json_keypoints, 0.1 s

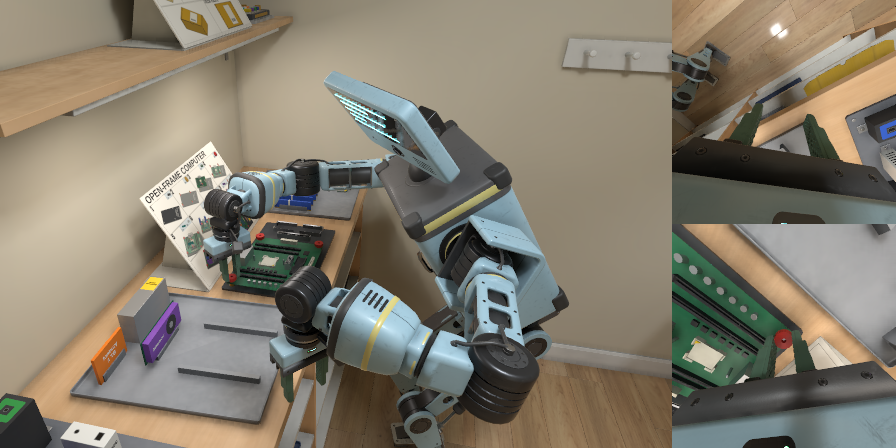R 624 -40 47, 0 0 -100, 81 58 0, 23. L 459 411 112, 0 0 -100, 89 46 1, 58. Base. Camera 492 1002 786, -12 -86 -50, -99 13 2
{"right": {"points": [623.7, -40.1, 166.7, 606.9, -52.7, 46.7, 641.6, -27.9, 46.8]}, "left": {"points": [458.4, 411.1, 232.1, 493.4, 429.2, 112.3, 424.6, 393.4, 111.9]}, "base": [0.0, 0.0, 0.000]}

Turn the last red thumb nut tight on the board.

{"right": {"points": [624.0, -39.8, 166.7, 614.4, -41.3, 46.7, 634.3, -39.0, 46.8]}, "left": {"points": [458.3, 410.9, 232.5, 493.2, 429.1, 112.7, 424.5, 393.3, 112.3]}, "base": [0.0, -0.1, 0.000]}
